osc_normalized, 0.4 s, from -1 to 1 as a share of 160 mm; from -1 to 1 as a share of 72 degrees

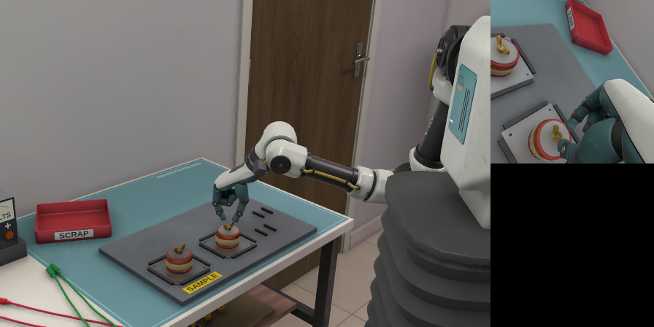R 443 -331 90, -1 0 -100, 98 -21 -1, 5, tips 15 32 124, 16 62 125, 6 44 74, -10 40 65, -21 39 59. Base. Camera 370 887 719, 3 -93 -38, -100 -6 5

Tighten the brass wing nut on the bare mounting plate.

[-0.001, 0.007, 0.010, 0.002, -0.002, 0.603, 0.96, 0.000, 0.008, 0.005, 0.001, -0.007, 0.005, 0.000, 0.001, 0.002, 0.000, 0.000, 0.002, -0.001, -0.003, -0.001, 0.000, 0.000, 0.000]
